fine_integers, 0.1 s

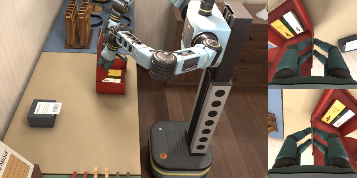R 536 -122 1012, 32 11 -94, -43 90 -4, 0, tips 19 -7 130, 19 6 130, -19 6 130, -19 -6 131. L 536 125 1011, 31 -11 -94, 45 89 4, 0, tips 19 7 130, 19 -5 131, -19 -6 130, -19 7 130. Base. Camera 444 1194 1803, -5 -75 -66, -100 1 5
53635,-12234,101234,-6328,27311,484,0,1857,-672,12969,1857,588,12985,-1857,607,13043,-1857,-647,13062,53645,12506,101096,6548,27309,-559,0,1852,737,12991,1857,-518,13050,-1857,-613,13039,-1857,651,13036,0,0,0

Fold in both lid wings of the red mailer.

52791,-10770,100989,-778,27583,-9,0,1857,1248,11864,1857,-2333,10937,-1857,-2561,10883,-1857,2538,10863,52827,11043,100950,864,27655,-118,38,1855,-1178,11911,1857,2543,10848,-1857,2464,10856,-1857,-2341,10918,0,-7,1
